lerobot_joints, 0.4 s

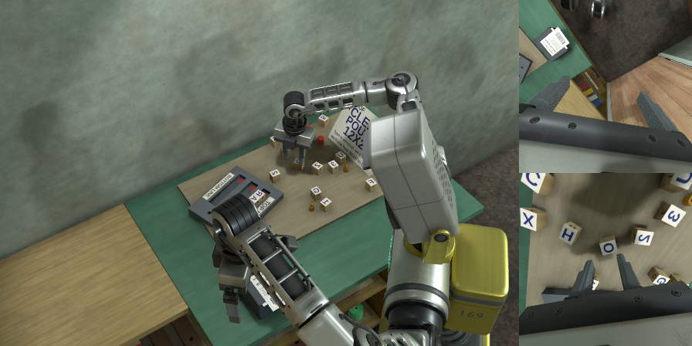R joints 110 77 -121 92 -86 78 113, 412 -465 70, 1 0 -100, -99 17 -1, 37. L joints -21 144 55 82 139 -110 37, 371 233 448, 0 0 -100, 0 100 0, 110. Torso joints 382. Base. Camera 160 836 1453, 18 -65 -74, -97 -23 -4
{"right_j1.pos": 110.3, "right_j2.pos": 77.3, "right_j3.pos": -121.1, "right_j4.pos": 91.9, "right_j5.pos": -86.0, "right_j6.pos": 78.2, "right_j7.pos": 112.9, "right_grip.pos": 34, "left_j1.pos": -21.5, "left_j2.pos": 144.0, "left_j3.pos": 54.7, "left_j4.pos": 81.8, "left_j5.pos": 139.3, "left_j6.pos": -109.9, "left_j7.pos": 37.3, "left_grip.pos": 100, "t1.pos": 382.1, "forward.pos": 0.0, "left.pos": 0.0, "turn_left.pos": 0.0}

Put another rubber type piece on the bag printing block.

{"right_j1.pos": 109.9, "right_j2.pos": 79.5, "right_j3.pos": -121.2, "right_j4.pos": 91.7, "right_j5.pos": -87.0, "right_j6.pos": 78.5, "right_j7.pos": 109.4, "right_grip.pos": 34, "left_j1.pos": -21.4, "left_j2.pos": 144.0, "left_j3.pos": 54.7, "left_j4.pos": 81.8, "left_j5.pos": 139.3, "left_j6.pos": -109.9, "left_j7.pos": 37.3, "left_grip.pos": 100, "t1.pos": 382.1, "forward.pos": -0.3, "left.pos": 0.0, "turn_left.pos": 0.0}
